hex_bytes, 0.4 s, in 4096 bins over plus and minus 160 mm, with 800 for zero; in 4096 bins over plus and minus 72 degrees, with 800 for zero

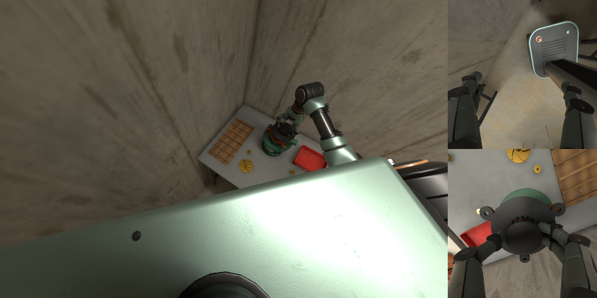R 310 634 418, 0 100 0, -53 0 85, 49, tips 0 -32 145, 12 33 146, -12 34 146. L -272 813 -107, 0 100 0, 100 0 -4, 126, tips 0 75 146, 12 -74 147, -12 -74 147. Base. Camera 867, 0 90 43, 100 0 0

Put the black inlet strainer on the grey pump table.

B684D97527FD7F985BBA88007F380D80080D80780080780D800800800800800800000800800800800800800800800800800800800
